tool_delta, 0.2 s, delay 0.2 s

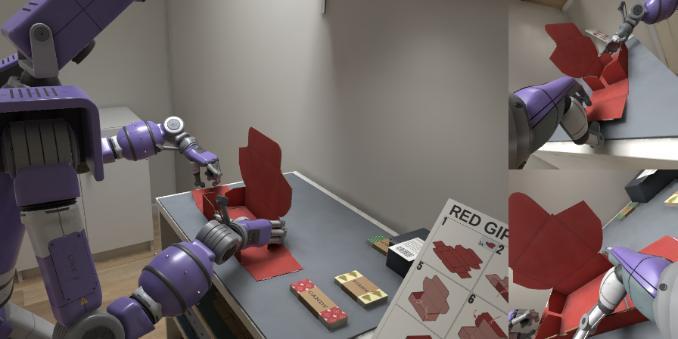R -1 532 990, -20 27 94, 97 19 16, 96, tips 15 -36 106, 21 130 107, 4 130 109, -12 131 105. L -123 566 1256, 27 94 -21, -74 34 57, 22, tips 16 -21 106, 17 -73 107, 6 -43 74, -10 -40 66. Base. Camera 1411, 1 37 93, 100 -2 0

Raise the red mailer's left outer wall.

R495500503500501499500t493503501i501500500m500500500r499498501 L492490515498500500499t500500500i500500500r500500500 B500500500
